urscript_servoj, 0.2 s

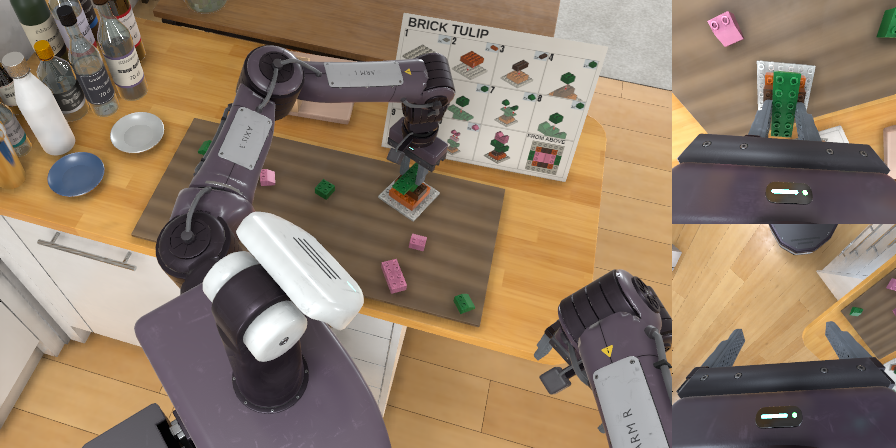R joints -23 146 46 119 -67 45 163, 407 -175 323, 0 0 -100, 0 100 0, 110. L joints 99 44 -116 69 -74 13 130, 571 355 93, 0 0 -100, -26 97 0, 31. Torso joints 831. Base. Camera -20 -232 1176, 30 45 -84, 83 -56 0
servoj([-0.4068, 2.5416, 0.8074, 2.0752, -1.1631, 0.7905, 2.8441]) # right
rq_move(0) # right
servoj([1.7341, 0.7742, -2.0263, 1.2069, -1.2882, 0.2280, 2.2732]) # left
rq_move(184) # left
set_torso([0.831])
set_base([0.000, 0.000, 0.0000])

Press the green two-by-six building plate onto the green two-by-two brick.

servoj([-0.4097, 2.5445, 0.8069, 2.0711, -1.1623, 0.7908, 2.8427]) # right
servoj([1.7179, 0.7685, -2.0268, 1.1961, -1.2768, 0.2263, 2.2713]) # left
rq_move(210) # left
set_base([0.000, 0.000, -0.0003])
